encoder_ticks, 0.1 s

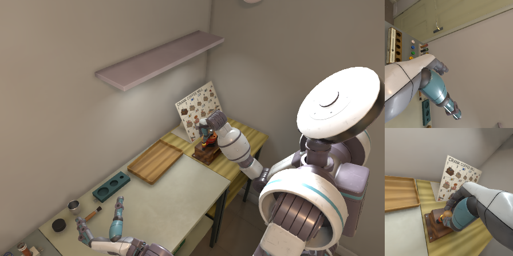R joints 37 3 -10 119 -25 -111 35, 657 -221 1005, 3 -4 -100, 76 -64 5, 18, tips 23 38 153, 33 76 155, 9 76 153. L joints 15 20 48 134 49 -66 97, 540 543 1252, 88 -47 11, -47 -80 36, 119, tips 21 14 152, 30 -130 154, 6 -130 154. Torso joints 529. Base. Camera 38 754 2001, 46 -63 -63, -79 -62 4
2471,2087,1935,3399,1767,786,2442,18,23,38,153,33,76,155,9,76,153,2223,2276,2595,3569,2607,1293,3154,119,21,14,152,30,-130,154,6,-130,154,529,0,0,2048

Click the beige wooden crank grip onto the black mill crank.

2467,2089,1932,3399,1764,788,2442,3,27,67,142,30,58,148,8,65,149,2224,2276,2594,3569,2606,1293,3155,119,21,13,152,30,-130,154,6,-130,154,529,0,0,2048
